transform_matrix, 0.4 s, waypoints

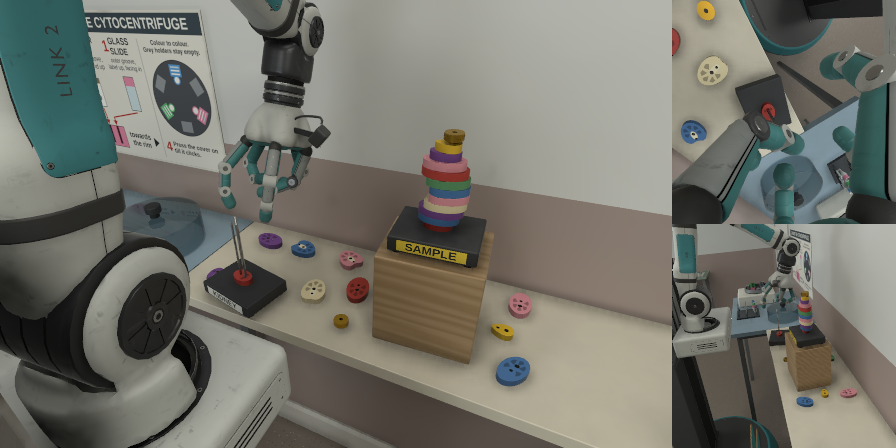R 376 56 229, -33 6 -94, -18 97 13, 51, tips 0 15 127, 56 -18 147, 34 48 146, -16 22 108, -26 -9 109. Camera -78 -296 523, 76 40 -51, 45 -89 -3
matrix: -0.927 -0.185 -0.326 0.376 -0.215 0.975 0.060 0.056 0.307 0.126 -0.943 0.229; gripper: 0.051; thumb: 0.000 0.015 0.127; index: 0.056 -0.018 0.147; middle: 0.034 0.048 0.146; ring: -0.016 0.022 0.108; little: -0.026 -0.009 0.109

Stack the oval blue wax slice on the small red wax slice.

matrix: -0.845 -0.419 -0.333 0.329 -0.435 0.900 -0.030 -0.087 0.313 0.119 -0.942 0.225; middle: 0.034 0.048 0.147
